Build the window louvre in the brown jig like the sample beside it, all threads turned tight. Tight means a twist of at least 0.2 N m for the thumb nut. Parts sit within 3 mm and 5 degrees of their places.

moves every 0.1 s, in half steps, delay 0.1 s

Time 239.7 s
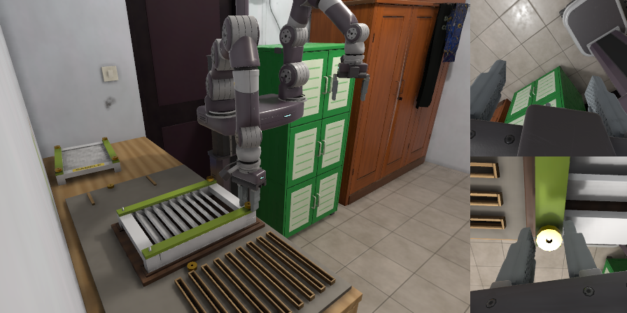C523 R508623445500600501412500548034e503498461 L608559527500600500402500518094e570463571

R500498503500392500466
R500498500500434500500
R500498500497478500500
hold
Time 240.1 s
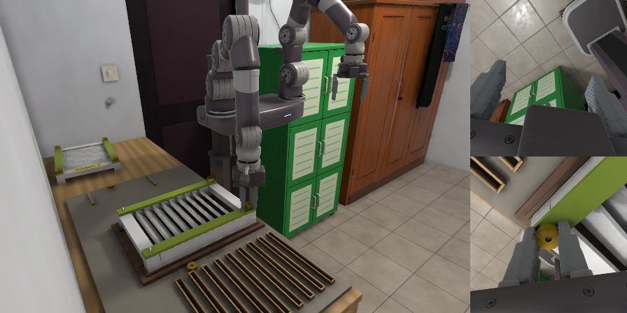C523 R507623446500600501400500498024e504498460 L608559527500600500402500518094e570463571

R500498500500508500500
R500498500500550500500
R500498500500596500500
R500498500500614500500
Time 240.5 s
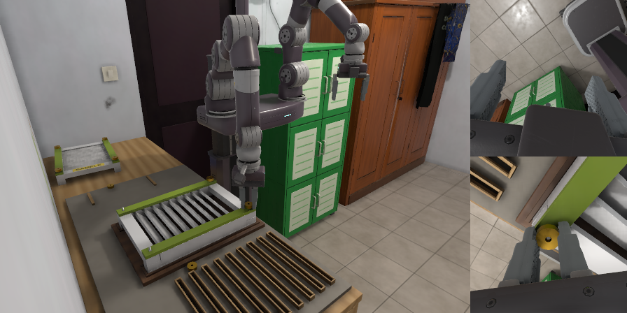C523 R508623446500600501403499524024e504498460 L608559527500600500402500518094e570463571

R499500502500616500500
R499500502500618500500
R499500502500618500500
R497500503500616500500
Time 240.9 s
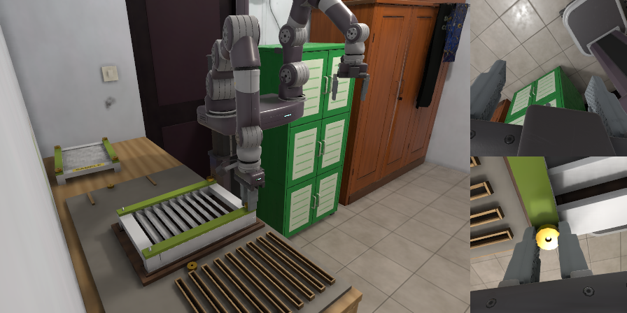C523 R508623445500600501459499591024e504498460 L608559527500600500402500518094e570463571

R497500503500616500500
R497500503500618500500
R497500503500618500500
R497500503500618500500
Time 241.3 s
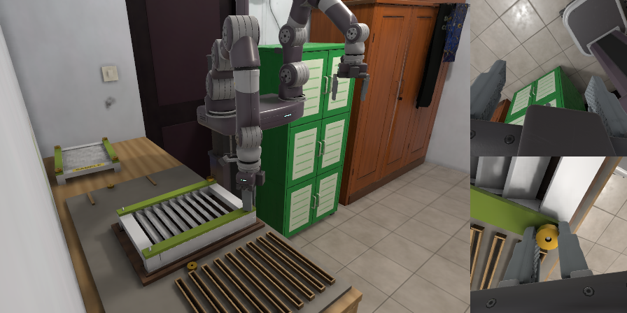C523 R508623445500600501555500584024e504498460 L608559527500600500402500518094e570463571

R498500506500618500500
R498500506500616500500
R498500506500616500500
R500500506500618500500
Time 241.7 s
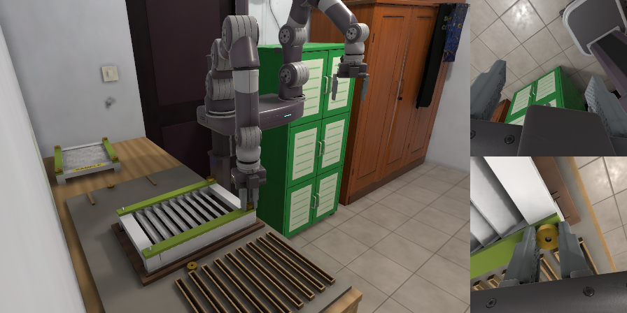C523 R507623445500600500600500509024e503498461 L607559527500600500402500518094e570463571

R500500506500618500500
R500500506500616500500
R500500506500618500500
R500500506500618500500
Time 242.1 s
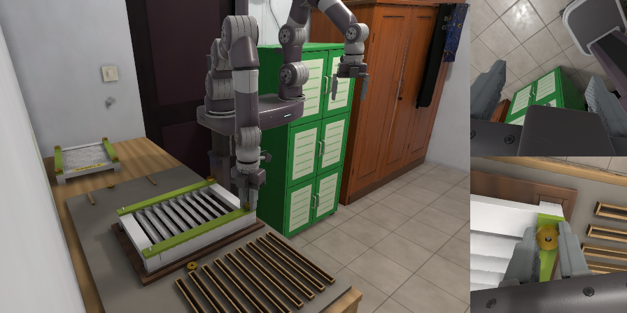C523 R507623445500600501569501427024e503498461 L607559527500600500402500518094e570463571

R502500504500618500500
R502500504500618500500
R502500504500616500500
R503500503500616500500
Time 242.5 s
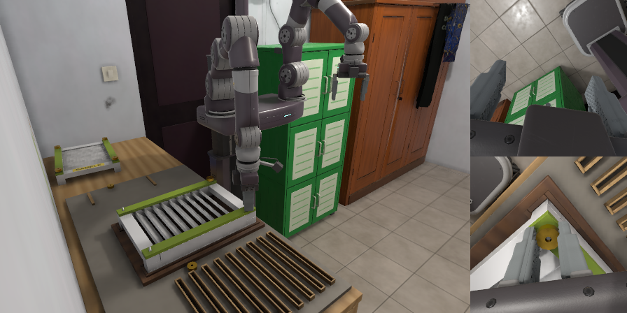C523 R507623445500600501486501401024e503498461 L607559527500600500402500518094e570463571

R503500503498618499500
R503500503498618499500
R502500501500608500500
R502500501500568500500
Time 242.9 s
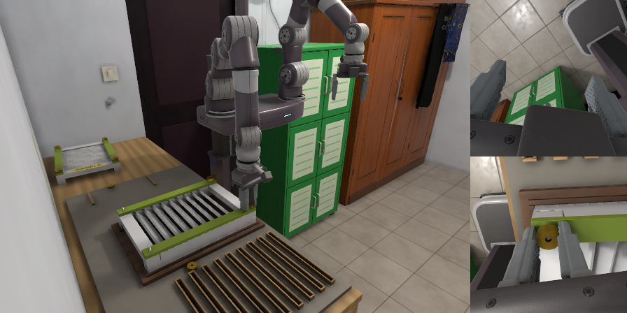C523 R507623446500600501415500447024e503498461 L608559527500600500402500518094e570463571

hold
hold
hold
R502500501500500500510
hold
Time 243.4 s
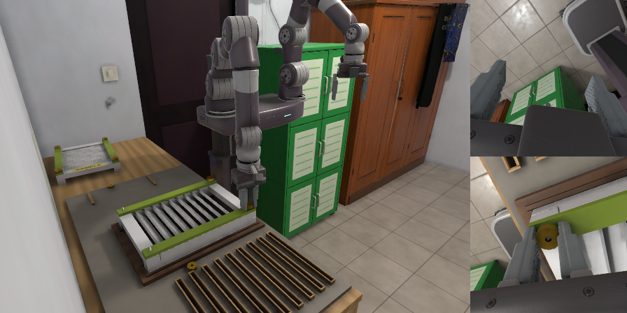C523 R507623446500600501410500457024e504498461 L608559527500600500402500518094e570463571

hold
hold
R499498502498474499500
R499498502498432499500
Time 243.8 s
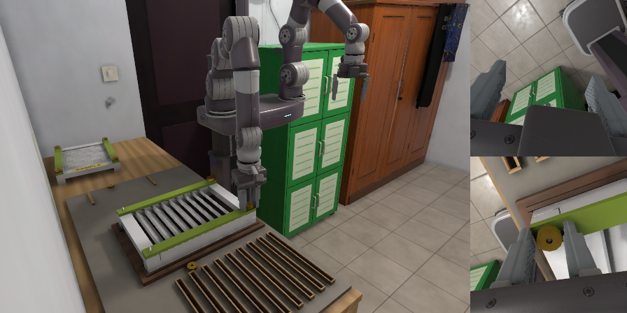C523 R508623445500600501410500457034e504498461 L608559527500600500402500518094e570463571

R499498502500404500500
R499498502500396500500
R500498503500394500500
R500498503500394500500
